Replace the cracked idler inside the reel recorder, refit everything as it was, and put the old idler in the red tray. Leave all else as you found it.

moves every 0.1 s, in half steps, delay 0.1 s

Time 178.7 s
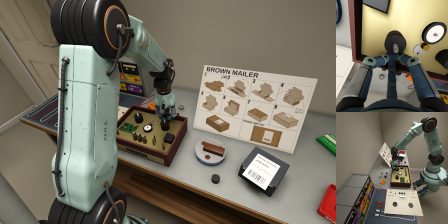C541 R488636398500600501416500554000t500493646i507504647m493504646e465520334

R485504507498458501500
R484504505500460500500
R484502502500462500500
R484502500500462500500t500507496i490495494m509496494
R486502498500464500500
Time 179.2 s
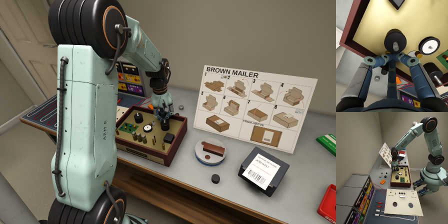C541 R484636399500600500402500519000t500493646i506505647m493504646e464520334

R486502496500466500500t500502499i496498498m503499498
R489502493498468501500
R493502495498480501500
R498502497
Rt500506497i491495494m509496495
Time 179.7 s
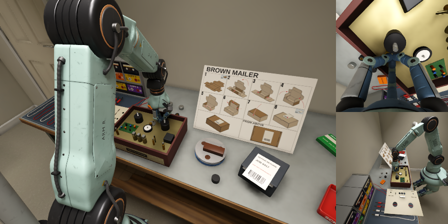C541 R481636398500600500400500497000t500493646i506505647m493505646e463520333

Rt500511493i485492489m515493490
Rt500512493i484491489m516492490
Rt500509495i487493492m513494492
Rt500502499i496498498m504498498
Rt500495501i501501501m498502501
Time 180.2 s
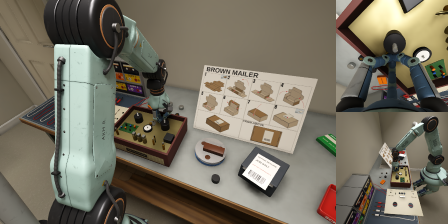C541 R481636398500600500400500497000t500494645i505505646m493505646e463520333

R500498500t500497501m499501501
R500494500t500497501
R504492502500508500500i499500500
R512492503500526500500t500500501m502500500
R515496503500534500500t500501500
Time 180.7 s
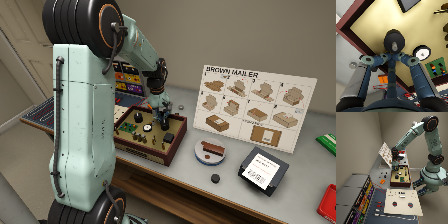C541 R482635398500600500400500506003t500491646i507506647m492506647e463520333

R511500501500522500500t500499499i498500498m501500498
R506504501500508500500t500505497i491496495m507496495
R501508502t500509494i486493490m513493491
R500510500t500511494i485492489m515493490
Rt500505498i491496495m509497495
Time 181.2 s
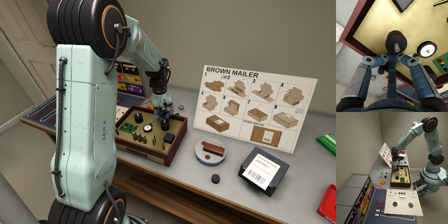C541 R484636398500600500401500516000t500494644i504505645m493504645e464520334

R497502500t500499501i499500500m501501500
R494502499500496500500
R490502498500492500500
R488502497500490500500m502500499
R488502497500490500500
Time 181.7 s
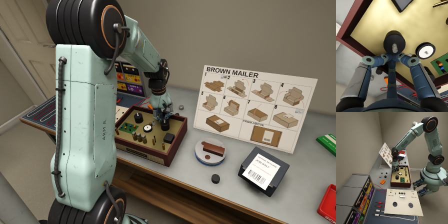C541 R482636398500600500401500512000t500492645i505505646m492505646e463520334

R488502497500490500500
R490502498500492500500i498499499
Rt500501500
hold
Rt500502500
hold
R500500500
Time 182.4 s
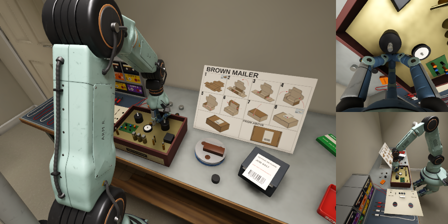C541 R480636397500600500400500506000t500492646i505505646m492505646e463519333

R500494500
R500482500t500501499i498499499
R500464500
R500448500m503499499
R500440500
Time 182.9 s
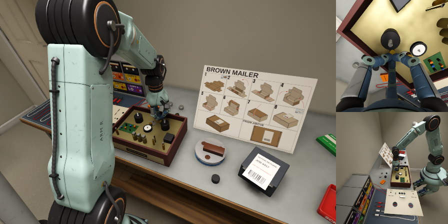C541 R480629397500600500400500506001t500492645i505506646m492505646e462517329

R500442500i497499499
R500460500
R500480500
hold
hold
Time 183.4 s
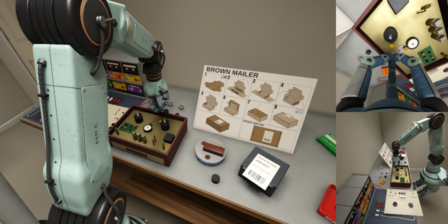C541 R480620397500600500400500506001t500492645i505506646m492505646e460515325

hold
Rt500499500i499500499m502501499
Rt500484506i512508505m488508505
Rt500458508i533520507m467520508
Rt500442504i551529504m446532504
Rt500450498i553530496m449529497
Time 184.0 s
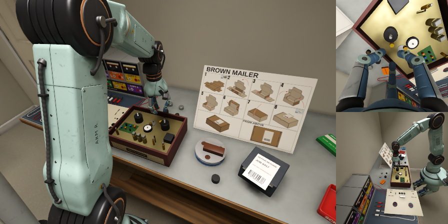C541 R480620397500600500400500506072t500453654i534523654m462523654e461515325

Rt500469494i537520493
Rt500483495m485508494
Rt500489496i507503497
Ri503500499
hold
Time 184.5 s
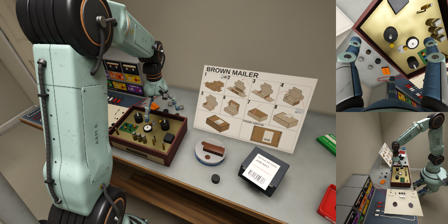C541 R480620397500600500400500506142t500417647i571542647m430542647e461515325

R500492500t500510500i492494499m507495499
R501474502t500514500i489493499m510493499
R500458500t500512500
R500452500t500508499i491495499m508495499
R498454501500510500500t500506500i490494500m510494500
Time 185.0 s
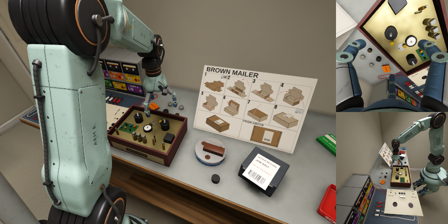C541 R480612397500600500400500507121t500432647i559534646m441534647e460514322

R500464500500532500500t500505500i489493500m510494500
R500476500500556500500t500506500i489493500m510494500
R501486502500582500500t500507500i489493500m510494500
R501494502500596500500t500508500i489494500m510494500
R500498500499600498500t500508500i489494496m510494498
